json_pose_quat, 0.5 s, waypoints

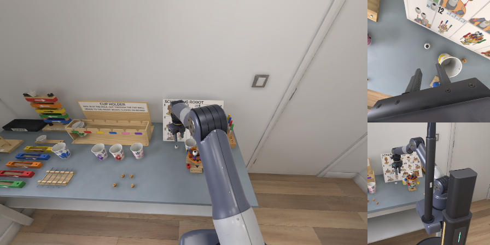R 618 214 902, 0 -1 -100, 66 -75 0, 38. Base. Camera 27 158 1528, 76 3 -65, 5 -100 0
{"arm": {"position": [0.618, 0.214, 0.902], "rotation": [0.003, 0.937, 0.350, -0.002], "gripper": 0.038}, "base": [0.000, 0.000, 0.000]}

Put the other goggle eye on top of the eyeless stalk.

{"arm": {"position": [0.655, 0.237, 0.823], "rotation": [0.006, 0.904, 0.428, 0.001]}, "base": [0.001, 0.000, 0.001]}
